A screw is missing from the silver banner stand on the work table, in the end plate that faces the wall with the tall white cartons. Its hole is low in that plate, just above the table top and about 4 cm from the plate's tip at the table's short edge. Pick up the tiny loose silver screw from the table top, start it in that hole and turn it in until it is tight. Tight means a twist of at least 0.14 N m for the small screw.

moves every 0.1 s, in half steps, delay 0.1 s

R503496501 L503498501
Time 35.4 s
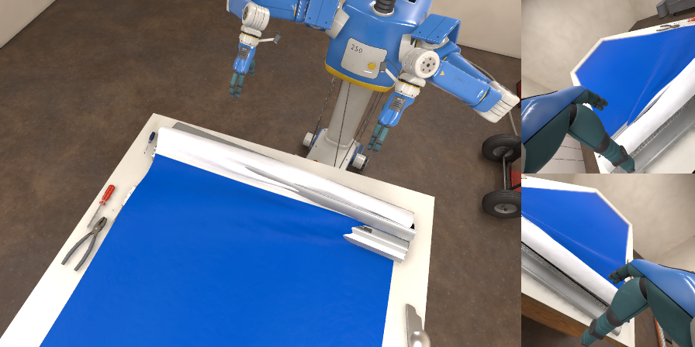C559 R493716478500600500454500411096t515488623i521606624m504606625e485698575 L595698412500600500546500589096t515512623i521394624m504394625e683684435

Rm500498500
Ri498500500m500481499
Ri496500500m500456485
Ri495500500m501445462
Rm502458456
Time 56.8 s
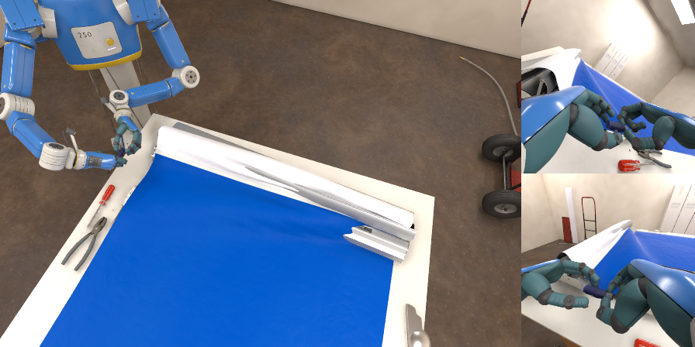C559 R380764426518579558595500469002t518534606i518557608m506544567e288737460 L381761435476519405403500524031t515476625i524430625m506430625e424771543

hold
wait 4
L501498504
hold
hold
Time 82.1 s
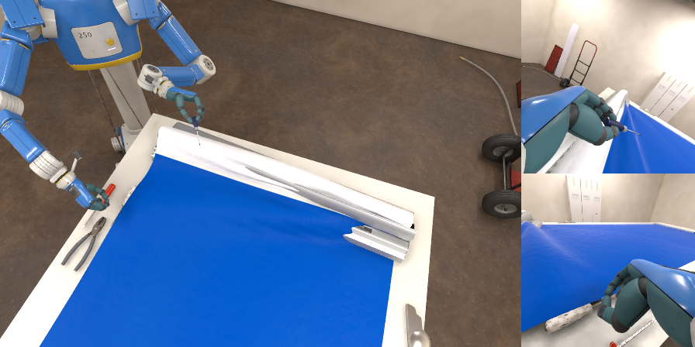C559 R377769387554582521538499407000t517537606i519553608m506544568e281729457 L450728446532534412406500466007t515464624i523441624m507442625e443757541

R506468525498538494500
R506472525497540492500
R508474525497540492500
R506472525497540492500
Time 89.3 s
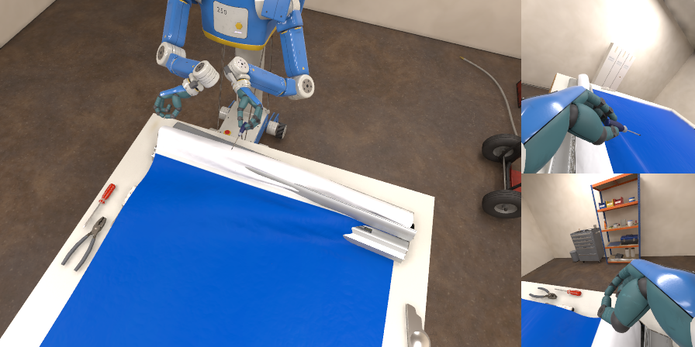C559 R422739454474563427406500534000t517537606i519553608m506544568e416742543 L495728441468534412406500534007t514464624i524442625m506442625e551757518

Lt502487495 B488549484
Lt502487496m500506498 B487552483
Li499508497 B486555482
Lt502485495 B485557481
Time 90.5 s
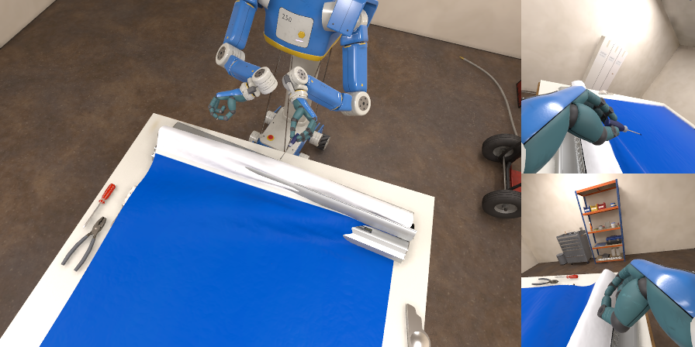C559 R471738454462563432413500549000t517537606i519553608m506544568e479742543 L540728430454534418413500549008t515464624i524442625m506442625e608757496

B482575475
B482577475
B482576475
B481578475
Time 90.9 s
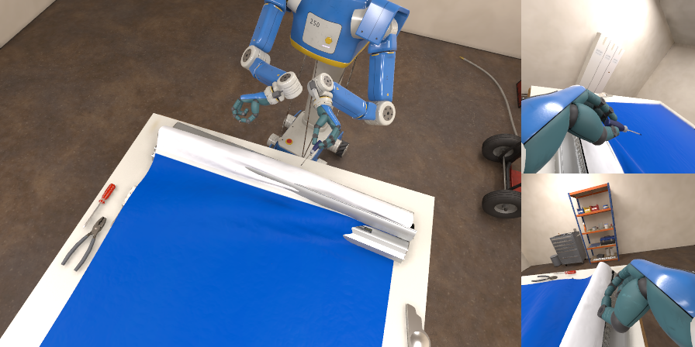C559 R489738453458563435416500555000t517537606i519553608m506544568e506742540 L556728424449534421416500555008t515464624i524442625m506442625e631757484

B481578474
B481579474
B481578474
B481578475
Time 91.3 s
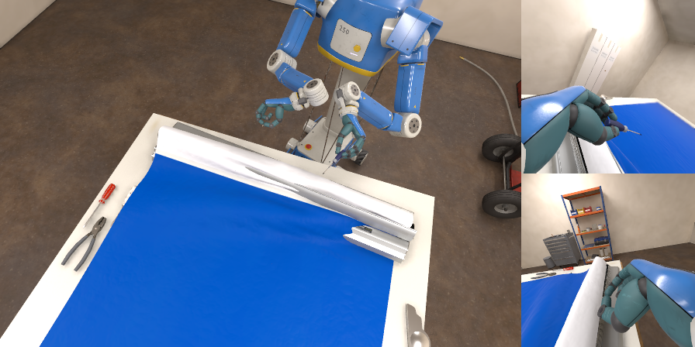C559 R512739448452563438421500561000t517537606i519553608m506544568e533742534 L577728414442534426421500561008t515464624i524442625m506442625e654757470

B481577475
B481576475
B481576475
B482574475
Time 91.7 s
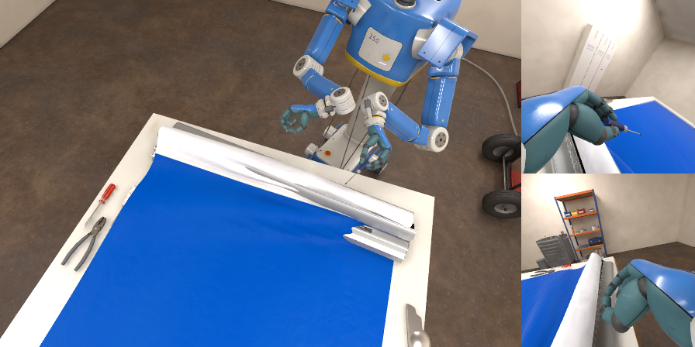C559 R533739443448563442426500567000t517537606i519553608m506544568e560742527 L596728404437534430426500567008t515464624i524442625m506442625e676757454

B482573476
B482573476
B483570477
B484568478
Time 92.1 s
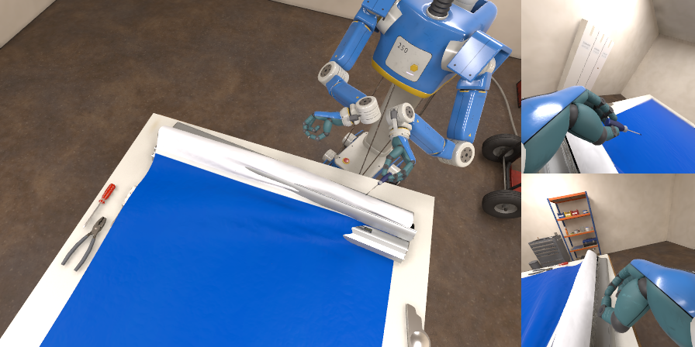C559 R552739436444563446431500572000t517537606i519553608m506544568e585742519 L612728393432534435431500572007t515464624i524442625m506442625e696757437

B484565478
B484564479
B485560480
B485558481
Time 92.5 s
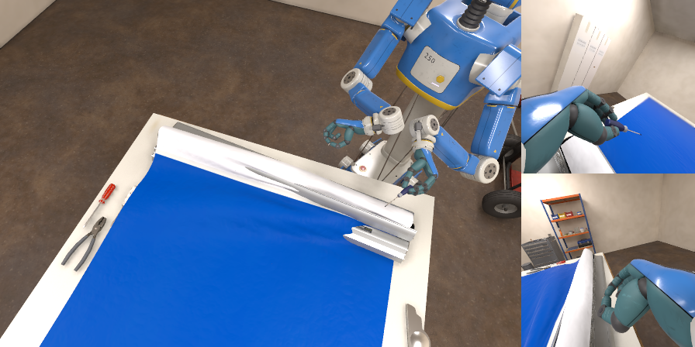C559 R569739429441563450435500576000t517537606i519553608m506544568e607742509 L626728382428534439435500576007t515464624i524442625m506442625e712757421

B486556481
B487553482
B488549484
B488546485
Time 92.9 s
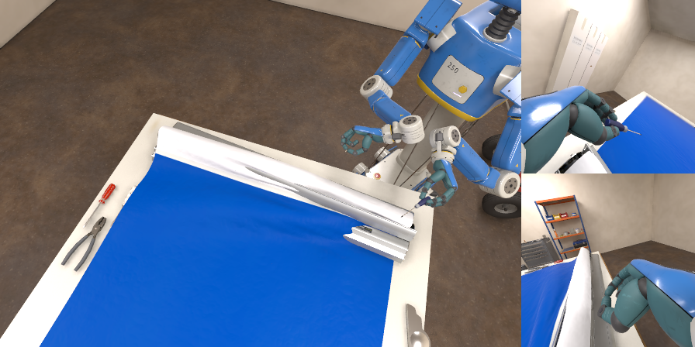C559 R583738422438563453440500580000t517537606i519553608m506544568e625742501 L637728372425534443440500580007t515464624i524442625m506442625e725757407

B489544486
B490539487
B491536488
B491532489
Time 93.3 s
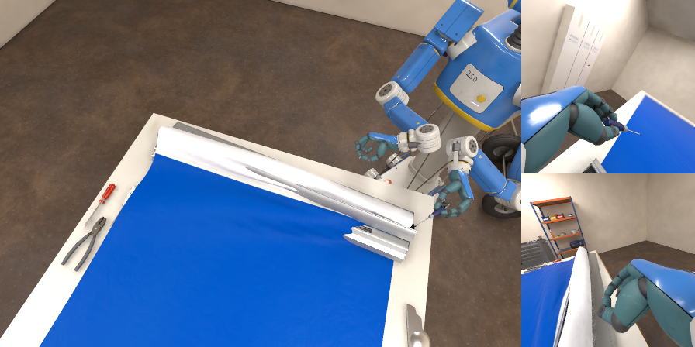C559 R594738416436563455443500582000t517537606i519553608m506544568e639742493 L646728364423534446443500582007t515464624i524442625m506442625e735757395

B492529491
B493525492
B495521493
B496517494
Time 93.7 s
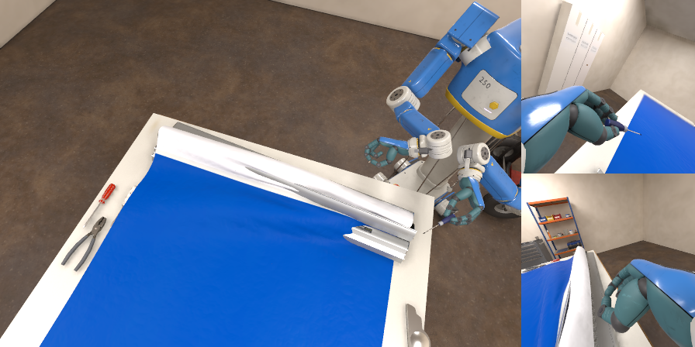C559 R601738412435563457445500584000t517537606i519553608m506544568e648742488 L651728359421534449445500584007t515464624i524442625m506442625e742757387

B497513496
B498509497
hold
B499503498
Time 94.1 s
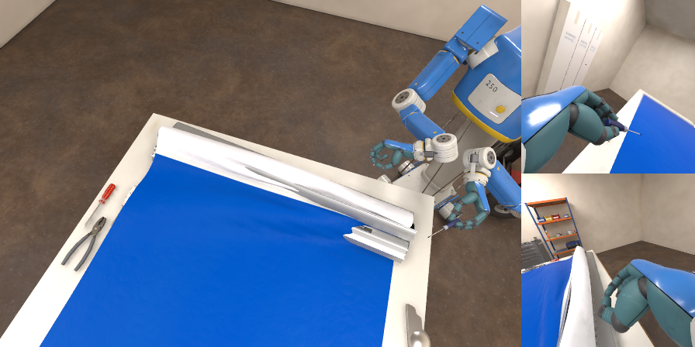C559 R604739410434563458446500584000t517537606i519553608m506544568e652742485 L654728356421534450446500584007t515464624i524442625m506442625e744757383

Lt502487496i498507498m499506497 B498506496
B496514491
B494522485
B492530480
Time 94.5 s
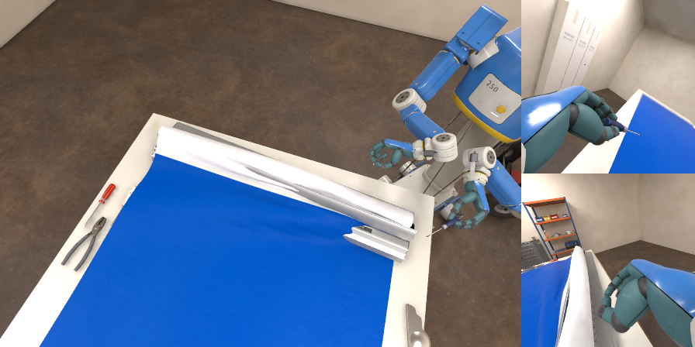C559 R604739411434563459447501585000t517537606i519553608m506544568e655742484 L653728356420534451448500585008t515464624i524441625m506443625e745757381

B490536475
B488543470
B487549466
B486555462
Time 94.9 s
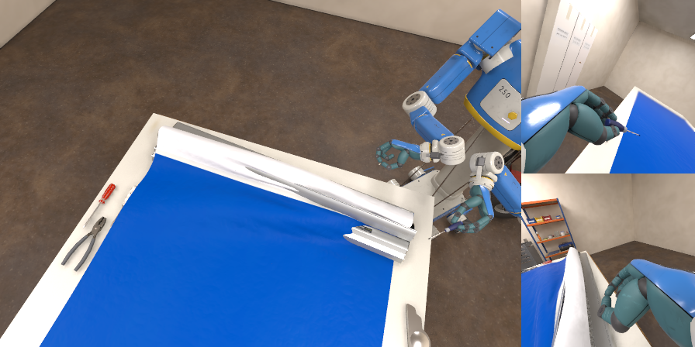C559 R610739411431563463453500588000t517537606i519553608m506544568e665742480 L655728353417534456453500588008t515464624i524441625m506443625e749757372

B485559459
B484563456
B483567454
B482571452
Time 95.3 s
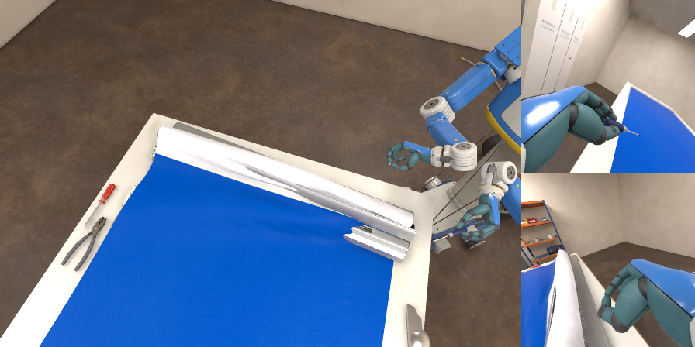C559 R618739411427563472464500593000t517537606i519553608m506544568e681742473 L657728348412534466464500593008t515464624i524441625m506443625e752757356

B482573450
B482573449
B482573449
B482573450
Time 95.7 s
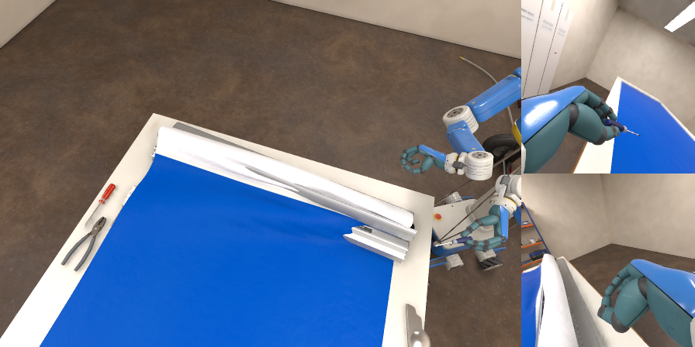C559 R630738409424563482477500597000t517537606i519553608m506544568e700742462 L658728341408534479478500597008t515464624i524441625m506443625e753757335

B483572451
B483569452
B483566454
B484563456
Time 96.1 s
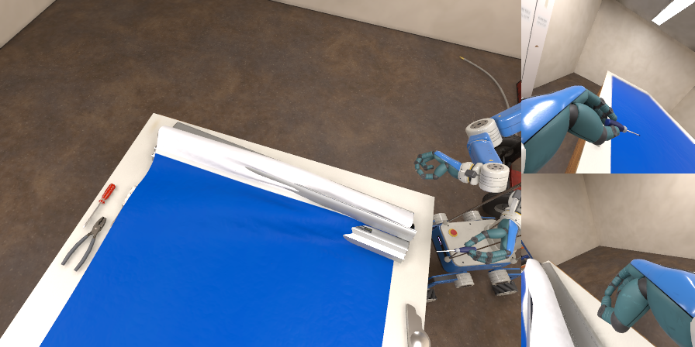C559 R640738405422563493491500600000t517537606i519553608m506544568e717742448 L659728334406534492492500600008t515464624i524441625m506443625e752757315

B485559460
Lt500488496i499508497m500505498 B486554463
B487549466
B489542471
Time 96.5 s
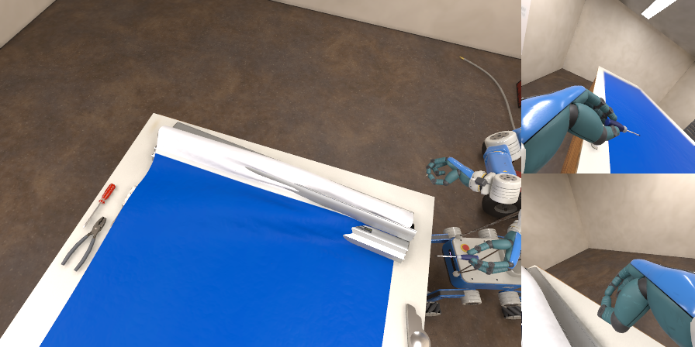C559 R648739401422563503503500600000t517537606i519553608m506544568e730742435 L658728328406534503504500600008t515464624i524441625m506443625e748757299

B491535476
B492528481
B494521485
B496514490
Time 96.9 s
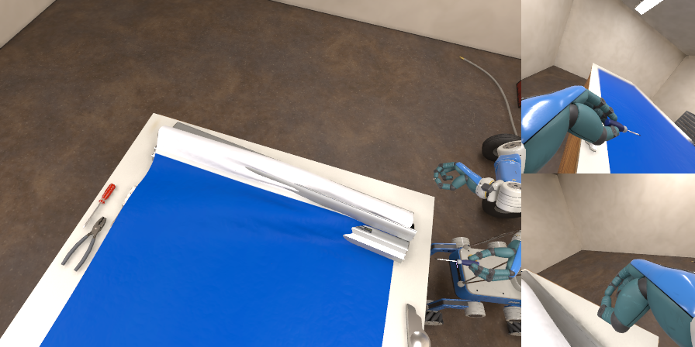C559 R652738397423563508511500599000t517537606i519553608m506544568e737742426 L657728324406534510511500599007t515464624i524442625m506442625e745757289

hold
B498507495
B497516490
B495530480
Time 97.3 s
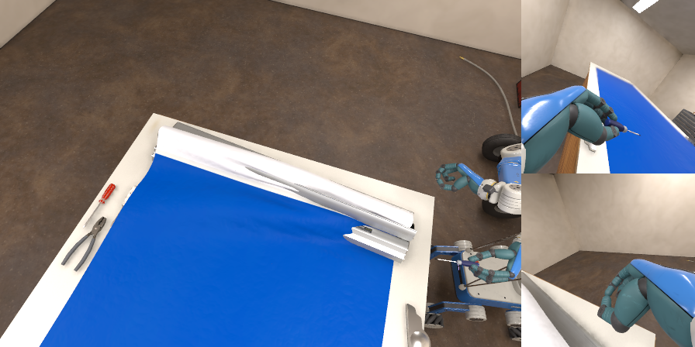C559 R654739397423563510513500599000t517537606i519553608m506544568e739742424 L657728324407534512513500599007t515464624i524442625m506442625e744757286

B493542472
B491553466
B490561461
B490565457
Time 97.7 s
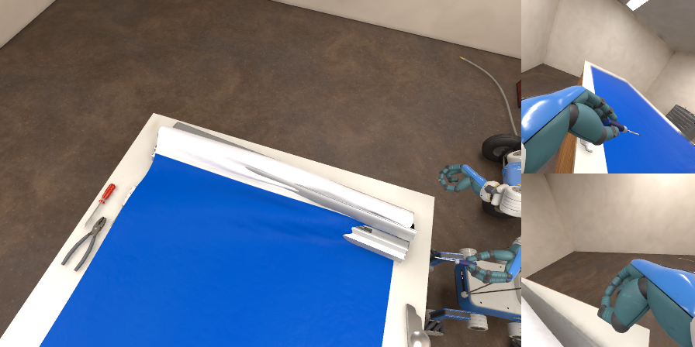C559 R657739395424563515520501598000t517537606i519553608m506544568e743742413 L655728322408534519520501598007t515464624i524442625m506442625e739757276

B490565457
B490564458
B490559460
B492551465
